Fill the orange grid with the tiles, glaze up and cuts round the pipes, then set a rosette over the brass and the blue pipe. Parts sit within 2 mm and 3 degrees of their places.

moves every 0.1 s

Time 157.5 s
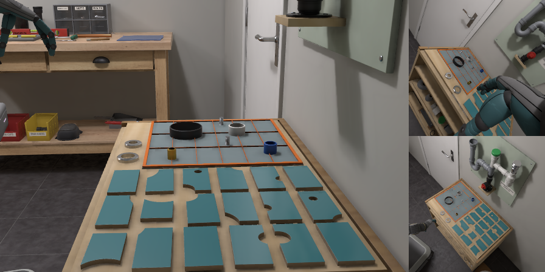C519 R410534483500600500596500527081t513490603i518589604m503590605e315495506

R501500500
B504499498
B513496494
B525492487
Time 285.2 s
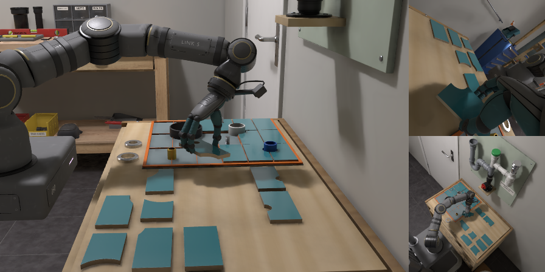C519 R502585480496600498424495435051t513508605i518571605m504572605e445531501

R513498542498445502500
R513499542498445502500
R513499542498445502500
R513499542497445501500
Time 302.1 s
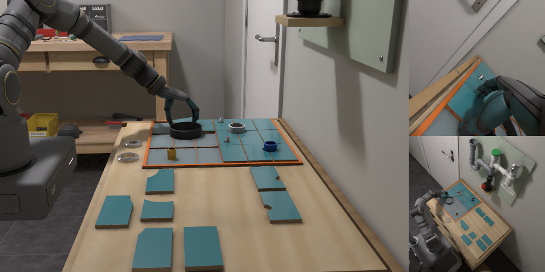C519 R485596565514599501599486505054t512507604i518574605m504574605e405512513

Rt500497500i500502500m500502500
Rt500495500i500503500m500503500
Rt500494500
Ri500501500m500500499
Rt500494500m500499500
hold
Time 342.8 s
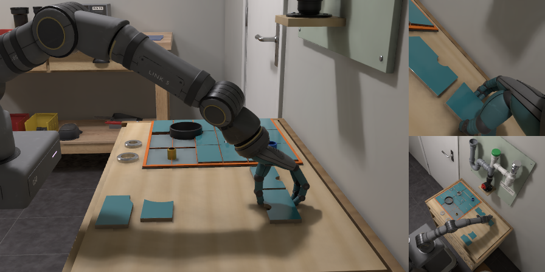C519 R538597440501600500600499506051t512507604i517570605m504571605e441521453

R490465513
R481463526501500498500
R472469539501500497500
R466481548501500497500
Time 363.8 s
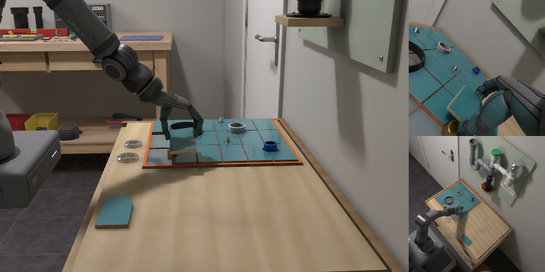C519 R487585500514599506599485505051t513506605i518569605m504570605e403486477

R461501521501500497500
R471501516
R482500510501500499500
R491500505
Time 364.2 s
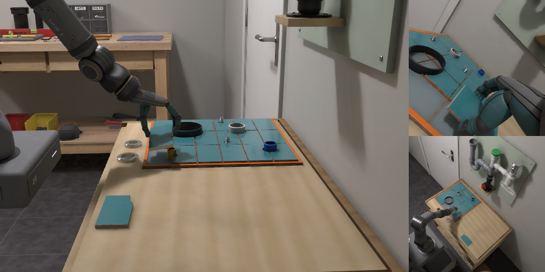C519 R476585506517598507598483505051t513506605i518569605m504570605e396484476

R497500501
hold
hold
hold
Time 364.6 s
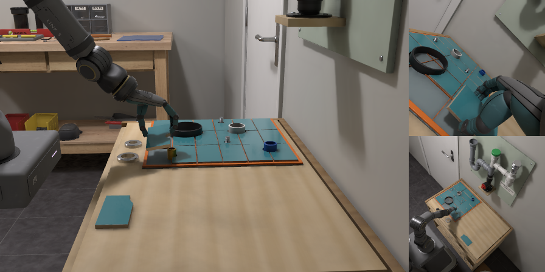C519 R475585506517598507598483505051t513506605i518569605m504570605e395484476

R501506499496501499500
R501512499493502499500
R501519500493502500500
R501521500496502500500
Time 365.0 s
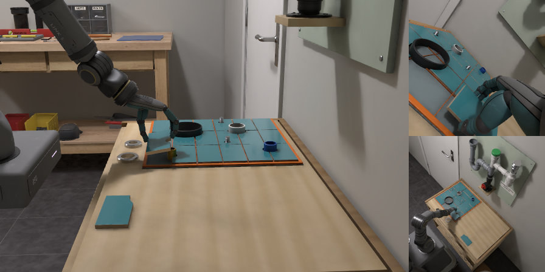C519 R475589506518598501598482504051t513506605i518569605m504570605e399485478

R501519500
R501516500
R501511500
R501508500
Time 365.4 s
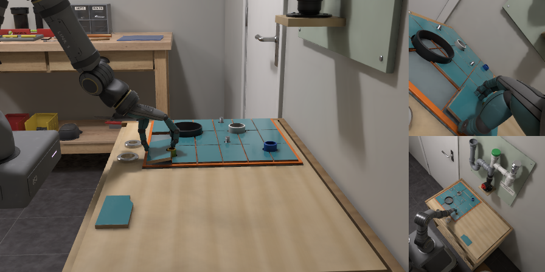C519 R475594506518598500598482504051t513506605i518569605m504570605e404487480

R501504498500500501500
R500502497500500502500
R500502496499501504500
R500502498498501504500
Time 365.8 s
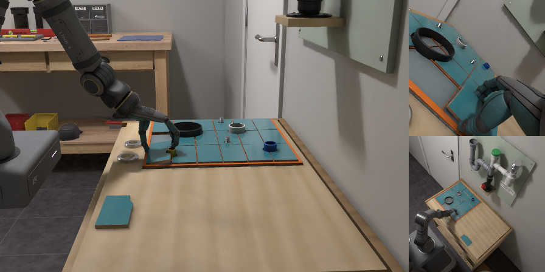C519 R476595506515599500599485503051t514506605i518569605m504570605e405487481

R499503500497500504500
R499503500497500503500t499513499i499491499m500495499
R499503500t500504500i500497500m500498500
Rt500499500i501500500m500501500
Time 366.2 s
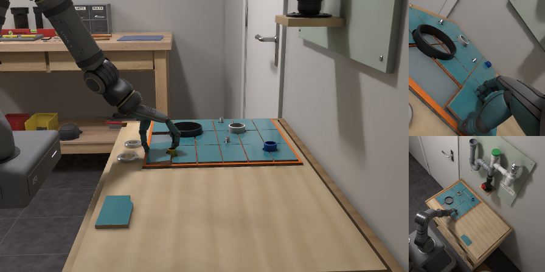C519 R476595506512599497599488503052t514506605i518571605m504571605e405487481

Rt500498500i500501500
Rt500497500i500501500m500501500
Rt500496500i500501500m500501500
Rt500493500i500503500m500503500
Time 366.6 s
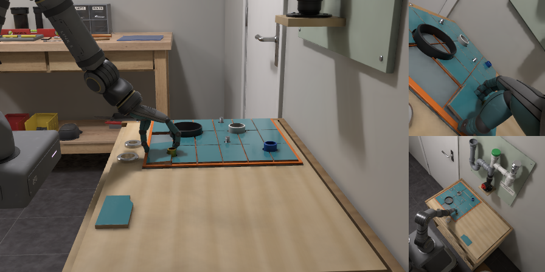C519 R475595506512599497599488503054t514506605i518573605m504573605e405487481

Rt500492500
Rt500491500
Rt500491500
Rt500496500i500501500m500501500
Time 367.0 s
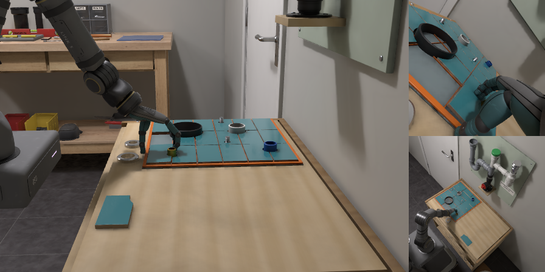C519 R475596506512599497599488503066t514497605i518575605m504575605e406487481

R497500500500499500500
R494500500t500504500i500501500m500501500
R494500500500499501500t499505500
hold
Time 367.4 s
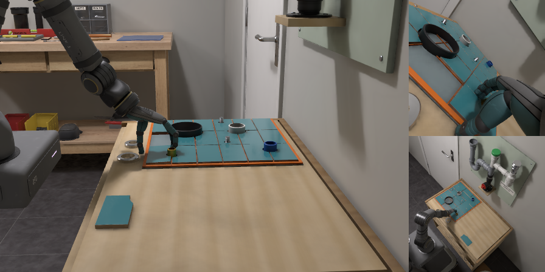C519 R473596506512599497599489504063t514501605i518576605m504576605e405487481

hold
Ri499500500
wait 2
R500487499i500498500
R501475497t500505500i500495500m500498500
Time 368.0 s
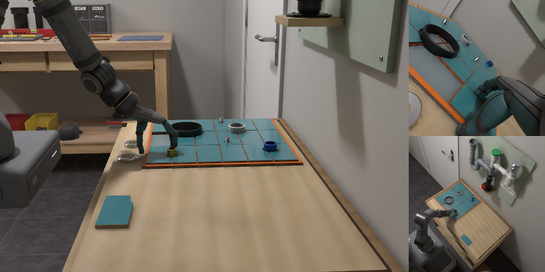C519 R473596506511599497599489504062t513502605i518576605m504576605e404487481

R508469489t499501500i500499500m500499500
R515472478t500503500i500498500m500498500
R521480462501500502500t500499500i500502500m500501500
R522487450m500501500
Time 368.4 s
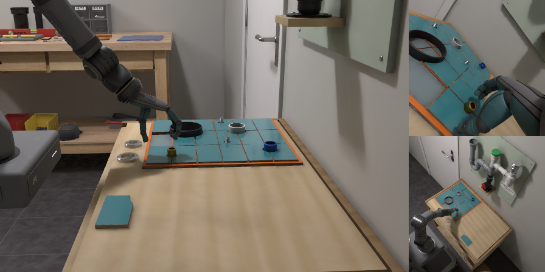C519 R477586500511599497599489504057t513504605i518574605m504575605e397485477

R520493443501500502500
R517497442500500502500
R511499451500500502500
R505500461
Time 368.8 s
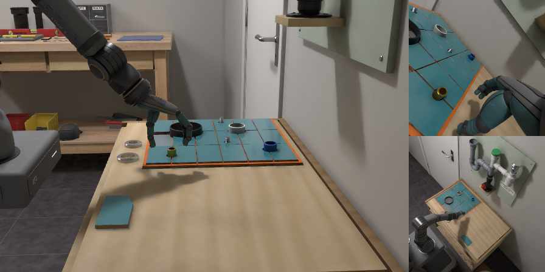C519 R483584482508600498600492504059t513503605i518575605m504576605e398485473

R502501470500500501500
R501501473
R501501474501500500500
R499501471502500500500
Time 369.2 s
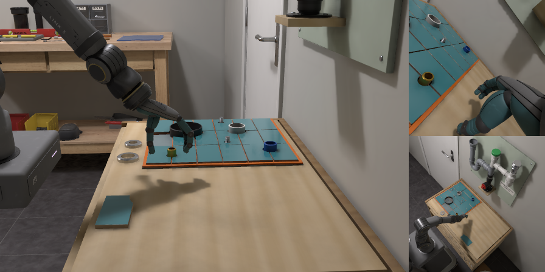C519 R484585473506600497600494504059t513503605i518575605m504576605e399485469

R497500469502500501500
R496499467
R494498464
R489499457501500501500
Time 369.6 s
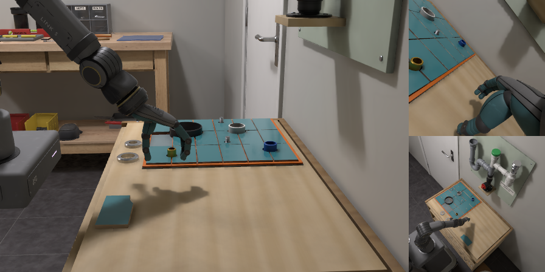C519 R482585463506600498600495504059t513503605i518575605m504576605e397485460

R482500448e477507461
R475503440501501502500e471510456
R470508438501501502500e468514456
R467514442
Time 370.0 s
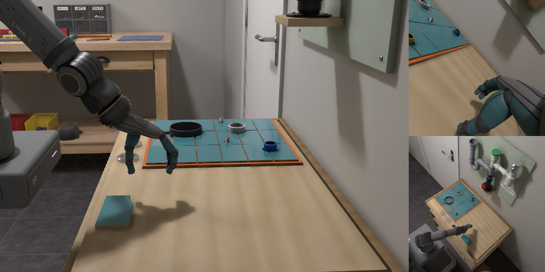C519 R476586445504600500600496504059t513503605i518575605m504576605e389488446

R467518450500500502500
R468518462500500502500
R473515473500500502500
R482509485
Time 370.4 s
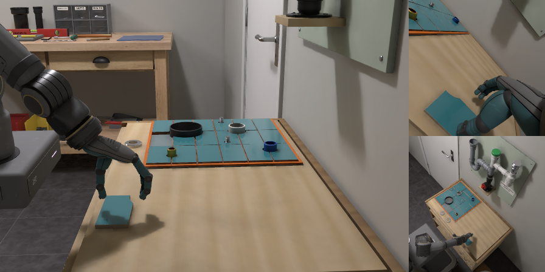C519 R465591431502600500600498504059t513503605i518575605m504576605e380493437

R491504493
hold
hold
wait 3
R501501501
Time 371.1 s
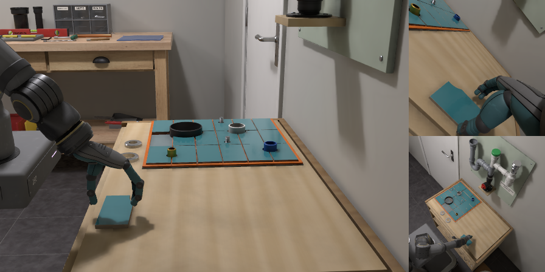C519 R463592429502600500600498504059t513503605i518575605m504576605e378494436

hold
hold
hold
R501501500
R501507500
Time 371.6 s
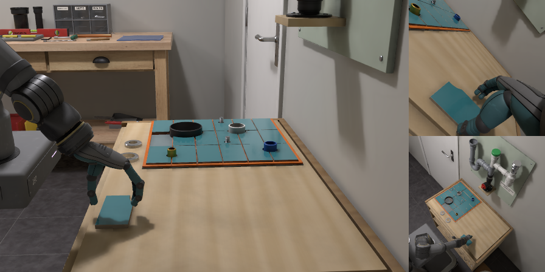C519 R463593429502600500600498504059t513503605i518575605m504576605e379494436

R501513499500500501500
R501516500
R501514500t500501500i500496500m500497500
R501509500t500503500i500494500m500495500
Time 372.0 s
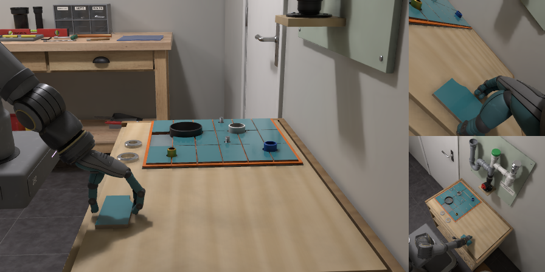C519 R463597429501600500600499504059t513503605i518574605m504575605e381495433

R501505500m500495500
R501502499500501500500t500503500i500500501m500495500
Rt500498500i500501500m500495500
Rm500495500
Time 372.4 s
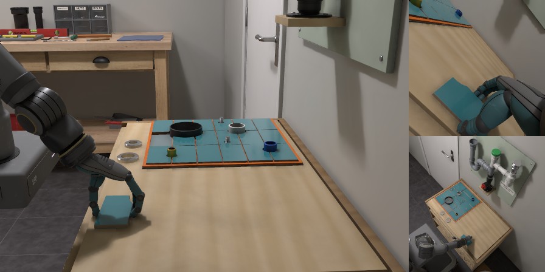C519 R463598429501600500600499503055t513504605i518572606m504571605e382496433

Rt500505500i500496500m500499500
Rt500513500i500492500m500498500
Rt500519499i500489499m500496499
R500497500t500517499i500491499m500495499
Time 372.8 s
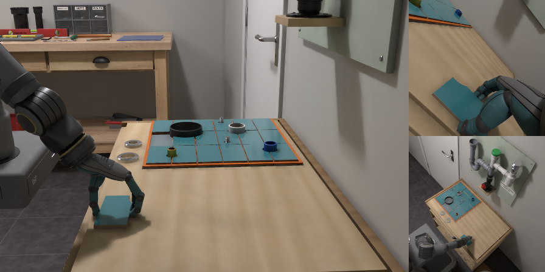C519 R463598429501600500600499503052t513505605i518569605m504570605e382496433

R500490500t500518498i500490499m500494499
R503478506500497499500m500494499
R506466517500493499500
R511464532500488498500
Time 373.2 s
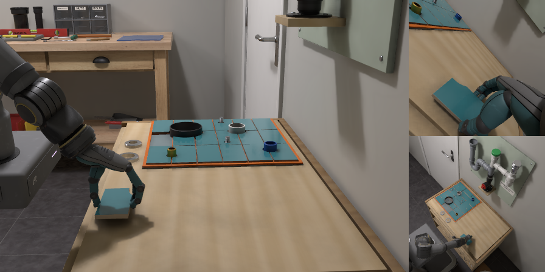C519 R464592431501600500600499506051t513506605i518569605m504570605e379494436

R516471547499486498500
R519482557499486497500
R520491562499487497500
R519497563500488497500
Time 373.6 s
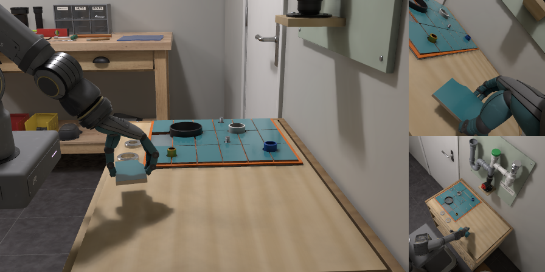C519 R469585448504600499598496521051t513506605i518569605m504570605e380491441

R517499563500490497500t502517499
R515500563500491497500
R513500563500493497500
R511500563500495497500
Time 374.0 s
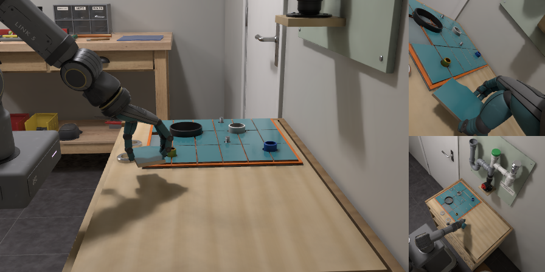C519 R474585469507600499595493532051t513506605i518569605m504570605e389488447

R509499562500497496500
R506499558
R504500551500500497500
R502500544500501498500
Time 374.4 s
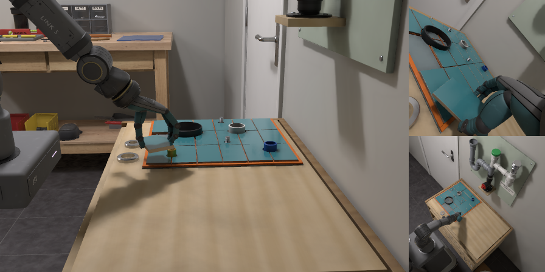C519 R476585488511599499594490534051t514506605i518569605m504570605e395485461

R502500540501502498500
R501498539501503497500
R500498539501504497500
R499499540500505497500
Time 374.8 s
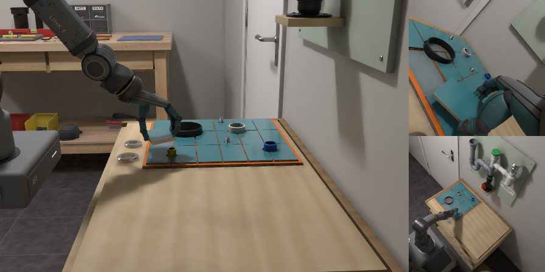C519 R476585501514599499594487531051t514506605i518569605m504570605e396484471

R497500546500506498500
R495502552499508498500e526507503
R494503553499511498500
R493504548499512498500
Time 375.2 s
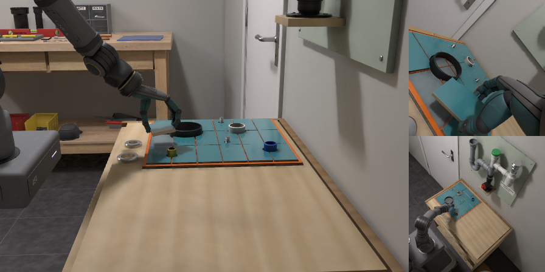C519 R475585517517599497596484523051t514506605i518569605m504570605e403486473

R494504538500514498500
R496503527500513498500
R498501515500510499500
R499500507
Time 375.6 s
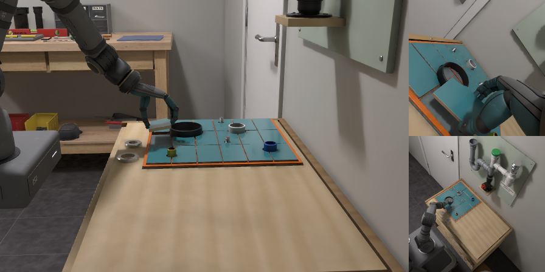C519 R474586528518598494598482508051t514506605i518569605m504570605e413490475

hold
hold
hold
R502503498502499500500
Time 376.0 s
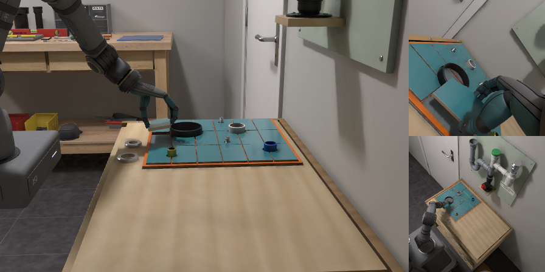C519 R473586528518598494598483507051t514506605i518569605m504570605e414490476

R502508497503499500500
R502515497
R501518498
R501519498
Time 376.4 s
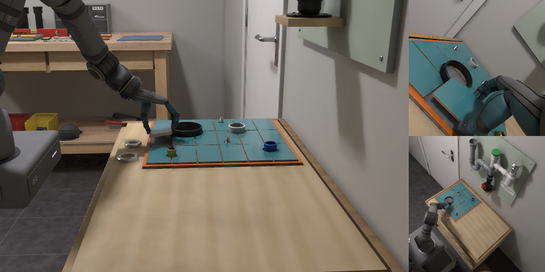C519 R474591528518598496598482507051t514506605i518569605m504570605e417492476

R500516499
R500512498
R500507499
R501504501500500501500
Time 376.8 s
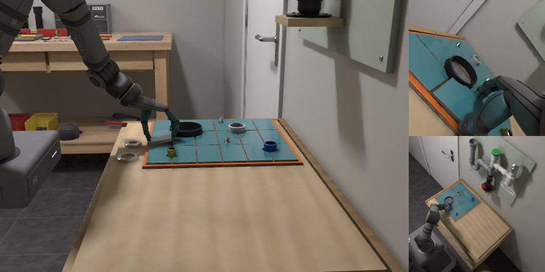C519 R474595528518598496598482507051t514506605i518569605m504570605e421494476

R501502502500499502500
R500502502501499504500
R500502501502499504500
R500503499503500504500
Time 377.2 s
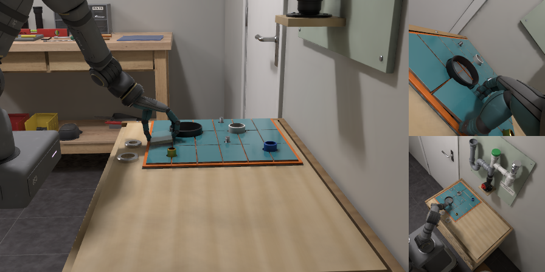C519 R474595528514599497599486508051t512506605i518569605m504570605e421494476

R500503499503500503500t502513499i499492499m500495499
Rt501504500i500497500m500498500
Rt500499500i501500500m500501500
Rt500498500i500501500
